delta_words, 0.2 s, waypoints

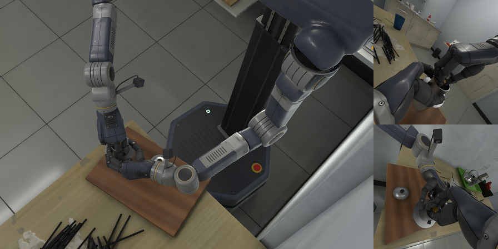R -102 1207 548, -1 100 1, 31 1 -95, 7, tips 15 36 124, 24 58 125, 6 58 125, -10 40 58, -21 40 53. L -98 1233 542, -48 31 82, 86 0 50, 50, tips 15 -14 125, 24 -79 126, 6 -80 125, -10 -42 56, -22 -42 51. Base. Camera 1363, 8 89 45, 100 -9 0

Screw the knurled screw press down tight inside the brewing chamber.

R right 0 cw 17 close 7t501513496i498493498m500493497r500501498l500501499 L right 0 tipaway 0 close 15t501480497i499512498m500510498r500500500l500500500 B500500500
